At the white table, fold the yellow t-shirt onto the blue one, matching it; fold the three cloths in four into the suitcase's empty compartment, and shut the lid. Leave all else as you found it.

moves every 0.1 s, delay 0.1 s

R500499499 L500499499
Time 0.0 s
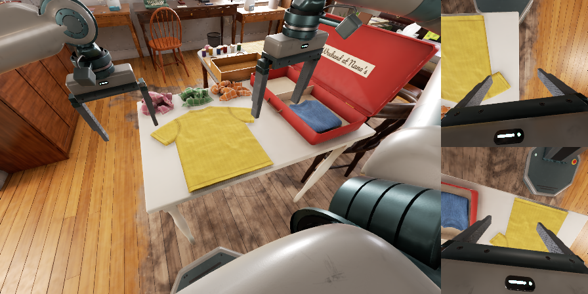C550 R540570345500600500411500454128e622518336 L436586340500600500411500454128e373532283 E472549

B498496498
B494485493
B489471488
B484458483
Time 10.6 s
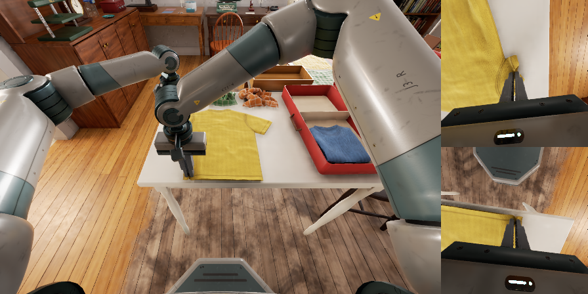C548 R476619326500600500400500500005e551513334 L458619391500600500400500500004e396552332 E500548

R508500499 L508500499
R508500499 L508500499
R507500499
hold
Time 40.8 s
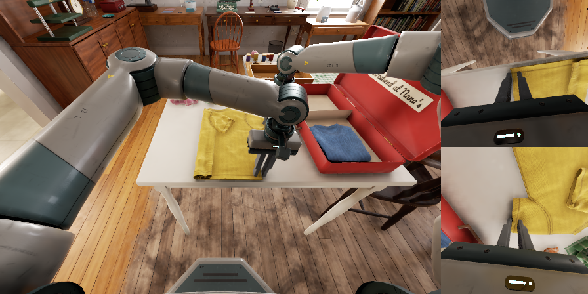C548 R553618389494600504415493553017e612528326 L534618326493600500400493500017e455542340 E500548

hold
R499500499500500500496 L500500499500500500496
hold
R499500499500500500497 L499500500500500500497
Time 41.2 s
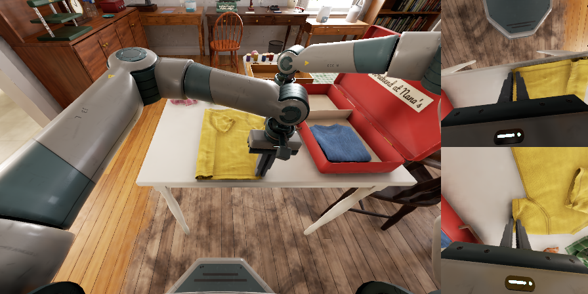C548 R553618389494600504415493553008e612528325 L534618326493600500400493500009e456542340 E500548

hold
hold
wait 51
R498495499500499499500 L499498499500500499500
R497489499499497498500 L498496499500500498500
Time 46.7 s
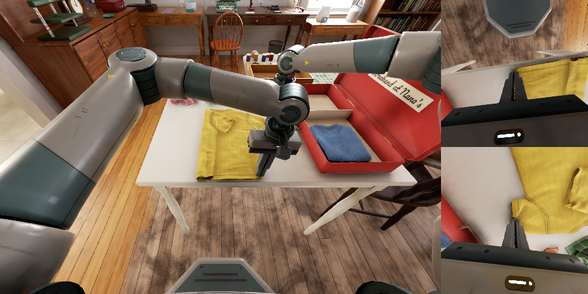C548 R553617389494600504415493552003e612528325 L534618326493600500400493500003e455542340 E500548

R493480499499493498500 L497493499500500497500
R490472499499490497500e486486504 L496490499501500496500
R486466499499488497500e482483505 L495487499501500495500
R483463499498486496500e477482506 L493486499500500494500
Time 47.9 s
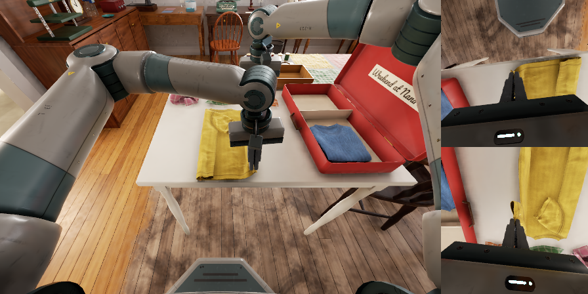C548 R533593389508600499401508512003e588515331 L526607326515599500401515500003e433541341 E500548

R459492499500484492500e449495509 L485495499500500491500
R459497499500484491500 L485497499499500490500
R459504499501484491500 L486499499499500489500
R459508499502484491500 L486501499500500489500
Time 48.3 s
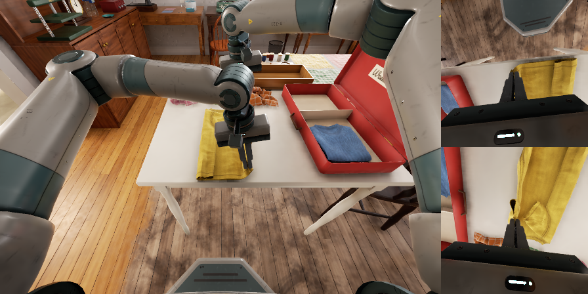C548 R520592389517598501402517495003e573513334 L522606326525597500403525500003e422544339 E500548

R460513499502485491500 L487503499500500489500
R462516498502485491500 L488503499500500489500
R465518498502485490500 L489504499500500488500
R468520498503485490500 L489505499500500488500
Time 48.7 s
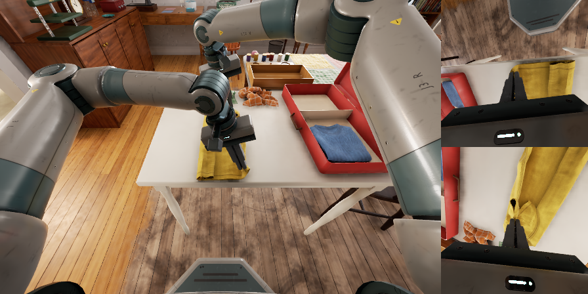C548 R508597389527596506406528479003e558516335 L518607326537593500407537500003e410551337 E500548

R471523499503485490500 L490508498500500487500
R474526499504485490500 L491509499500500487500
R478528499504486491500 L493511499500500487500e463527482
R482528499504487492500 L494511499500500489500e467526483
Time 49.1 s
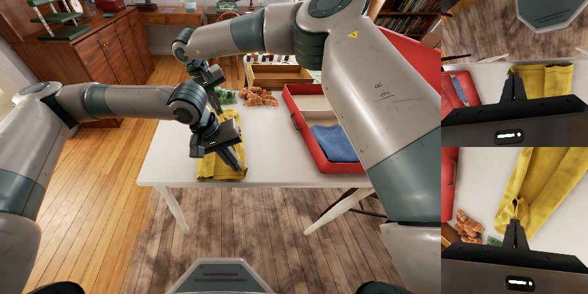C548 R500603389535593514413537467003e548519336 L515610326548588500412548500003e401557333 E500548

R487524499503490493500 L496510499500500491500e475520486
R491519499502492495500 L497508499500500493500e482519488
R496511499 Le490510493
hold
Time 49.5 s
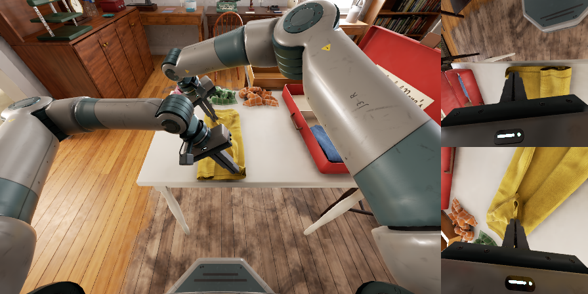C548 R496611389540589521421545459003e540524336 L514613326557582500418557500003e392565328 E500548

hold
hold
hold
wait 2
R502499499 L502500499
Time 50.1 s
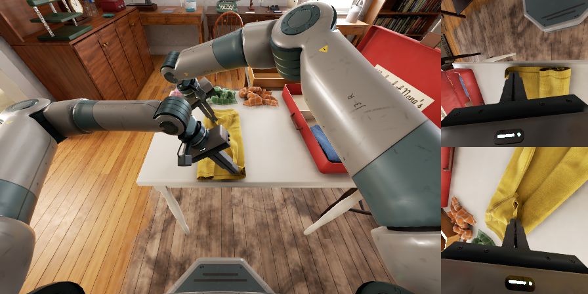C548 R495612389540589521421545458003e540524336 L514613326557582500418557500003e391565328 E500548

L503500499
R502499500
hold
hold
hold
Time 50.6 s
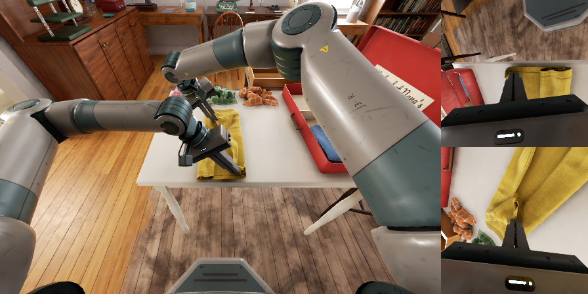C548 R496612389540589521421545458003e540524336 L514613326557582500418557500003e391565328 E500548

R500500499 L497500499
R498501498500500500504 L495501499501500500504
R497501498 L493501499
R497500498500500500507 L494500499500500500507
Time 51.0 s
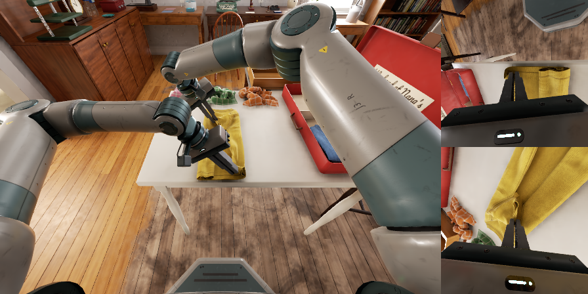C548 R495612389540589521421545458004e539525336 L513614326557582500418557500004e391565328 E500548

R498499499 L496499499
R498498498500500500507 L497498499500500500507
hold
R499497498 L499497499
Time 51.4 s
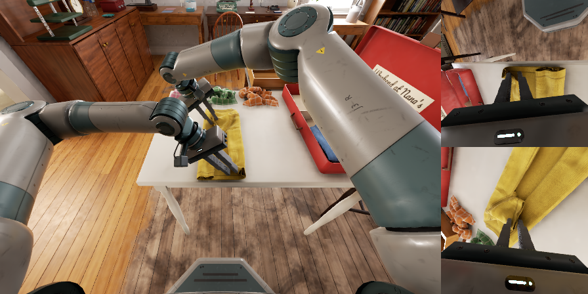C548 R494612389540589521421545458018e538525336 L511614326558582500418558500018e388565326 E500548

hold
R500498498
hold
hold
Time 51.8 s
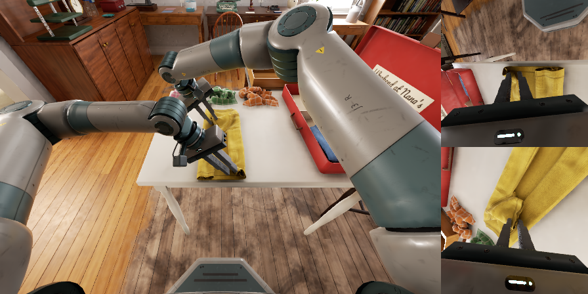C548 R494612389540589521421545458018e538525336 L511613326558582500418558500018e388565326 E500548

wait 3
R500499499500500501500 L500499499500500502500
R500499499499500502500 L500500499500500505500
R499499499498500505500 L499500499500500509500
R498500498497500507500 L498501499500500512500
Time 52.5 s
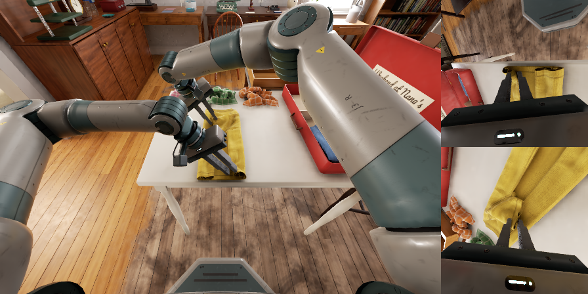C548 R494612388539589521421545458018e538525336 L511613326556583500417556500018e389564327 E500548

R497500497496500508500 L495501500500500516500
R495500496495500509500 L493501499500500518500
R494500495494500510500 L490500499500500520500
R493499495494500511500 L488500499500500520500
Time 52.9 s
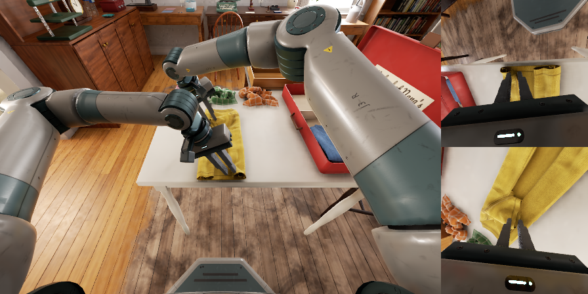C548 R492612388532593517418537456018e542525336 L509614326543590500410543500018e396558331 E500548

R491498495495502512500e514503503 L485499499500500520500
R489497494495503512500 L482499499501500520500
R490496494495506512500 L481498499501500519500
R492494495496508511504 L481497499500500517504
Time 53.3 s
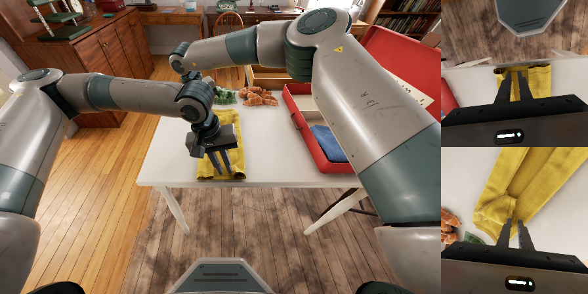C548 R489612387521597511414524456018e547526337 L505614326523597500403523500018e405549335 E500548

R496492497497512510500 L482494500500500512500
R500489500498515508503 L483492500500500509500
R503485503498517507500 L485489500500500506500
R506481505498517506500 L486486501500500505505
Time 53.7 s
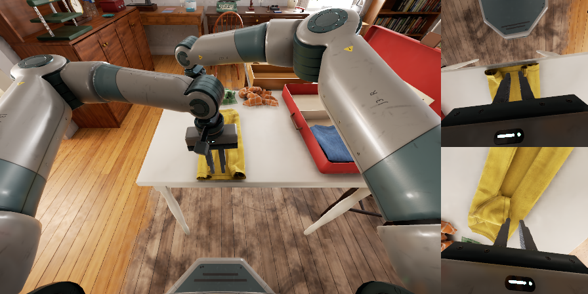C548 R487610386511599506407512465024e551526338 L499613326508600500400508500022e410543336 E500548

R510477509498518506500 L488481502500500504500
R513475510498517506505 L489478502500500504500
R515473512499516505500 L492477502
R516474512499515505500 L494478502500500503503
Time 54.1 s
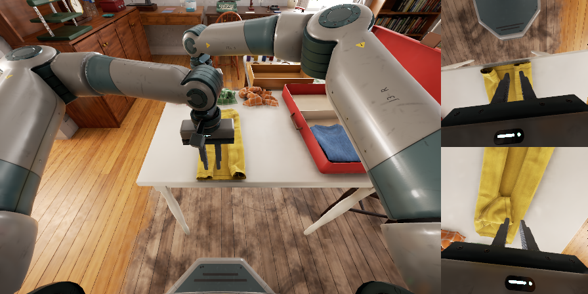C548 R490603389504600501401504485029e556524338 L494607327503600500400503500027e408538335 E500548

R514477511499512504500 L496481502
R512482508499509503500 L497485502500500502500
R508488505 L498490501
L499494500
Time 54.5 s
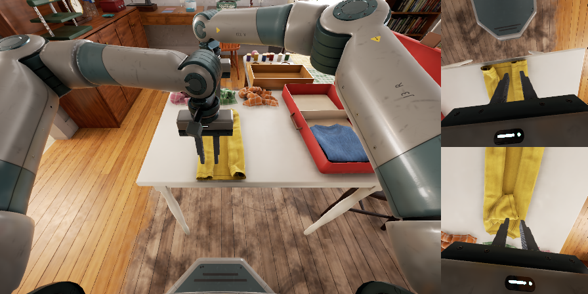C548 R494596392500600500400500498029e560522337 L493601328501600500400501500030e408534335 E500548

hold
hold
hold
R503500503 L503500498
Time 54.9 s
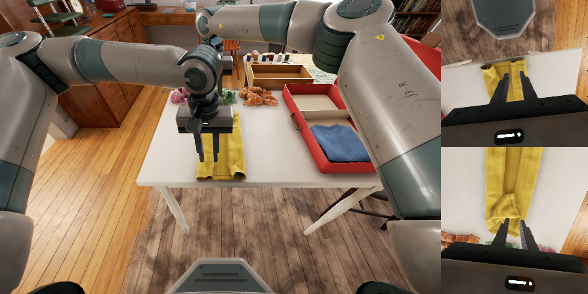C548 R495595393500600500400500500029e560522337 L493600328500600500400500500030e408534335 E500548

R506501508 L505502498
R510503514 L509504497
R513506519500500500497 L512507496500500500497
R515509523 L514509496
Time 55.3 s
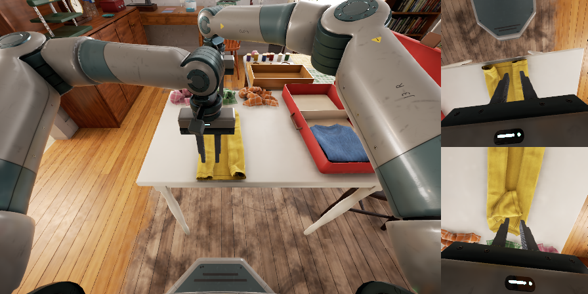C548 R497596396500600500400500499029e559523338 L494601328500600500400500500030e410534335 E500548

R516513525 L515511496500500500497
R516515525 L514513496
R514518523 L513514496
R512520519 L511516496
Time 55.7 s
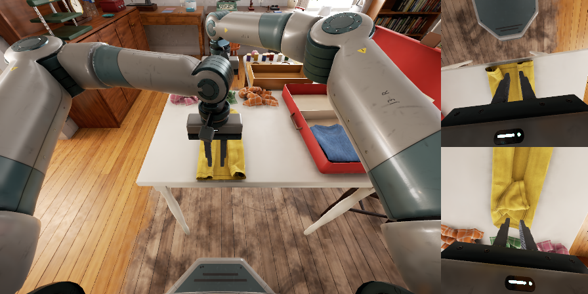C548 R502601405500600499400500500026e556529339 L499606326500600500400500500026e415537337 E500548

R509521515 L510517497
R507524512 L508518497e509510503
R505526510 L507519498
R504528507 L505519499
